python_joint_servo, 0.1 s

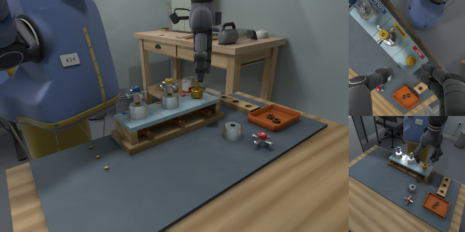R joints 134 18 -112 110 -69 36 68, 652 19 990, 0 0 -100, -38 92 0, 67, tips 0 -46 176, 15 45 178, -15 44 178. Torso joints 467. Camera 941 -592 1165, -48 76 -43, 85 52 -3
arm.servo_j([2.331, 0.315, -1.962, 1.923, -1.196, 0.622, 1.189])
arm.gripper.move(0.067)
arm.move_thumb(0.000, -0.046, 0.176)
arm.move_index(0.015, 0.045, 0.178)
arm.move_middle(-0.015, 0.044, 0.178)
torso.move(0.467)

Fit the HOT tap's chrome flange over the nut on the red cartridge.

arm.servo_j([2.316, 0.316, -2.018, 1.849, -1.197, 0.618, 1.095])
arm.gripper.move(0.068)
